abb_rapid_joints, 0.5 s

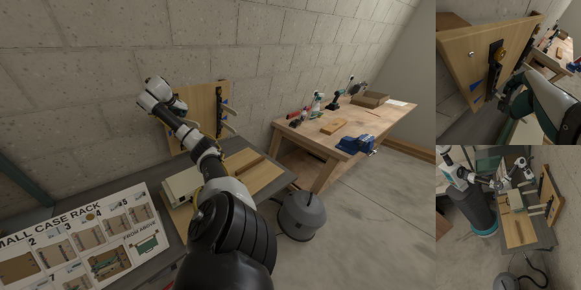R joints 39 63 76 12 -108 92, 366 -739 377, 28 -14 -95, -48 -87 -1, 30, tips 15 25 124, 24 69 125, 6 69 125, -10 43 56, -22 42 51. Torso joints 438. Base. Head -78 35. Camera 10 -94 707, 16 -79 -59, -98 -20 0
MoveAbsJ [39.4,62.8,75.7,11.8,-108.3,91.7], vmax, fine, tool0;
g_MoveTo 29.5;
Set_thumb [15.4,24.5,124.4];
Set_index [23.7,69.0,125.1];
Set_middle [6.5,69.1,124.9];
Set_ring [-10.5,42.9,55.9];
Set_little [-21.8,41.9,51.0];
Set_torso [438.0];
Set_base [0.0,0.0,0.0];
Set_head [-78.2,35.5];

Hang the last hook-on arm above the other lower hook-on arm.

MoveAbsJ [51.8,56.2,60.7,-7.6,-102.6,98.3], vmax, fine, tool0;
g_MoveTo 14.7;
Set_thumb [19.3,63.6,108.3];
Set_index [21.3,48.7,118.7];
Set_middle [5.6,49.8,115.9];
Set_ring [-10.2,42.6,55.9];
Set_little [-21.1,41.1,51.8];
Set_base [-0.1,0.0,0.0];
